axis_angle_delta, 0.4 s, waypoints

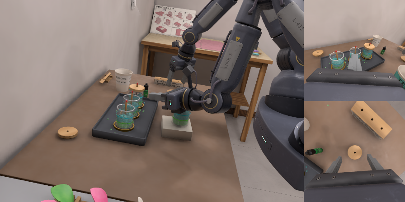R 469 -381 69, 14 -14 -98, -70 -71 0, 80. L 531 -15 126, 84 -48 -27, -50 -87 -1, 0. Base. Camera 454 824 462, 9 -92 -39, -98 -14 12

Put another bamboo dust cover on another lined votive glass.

right position: 0.6 -0.8 -4.9; rotation: -0.18 0.68 -0.71 0.8
left position: 0.0 0.0 0.0
base: 0.0 0.0 0.0
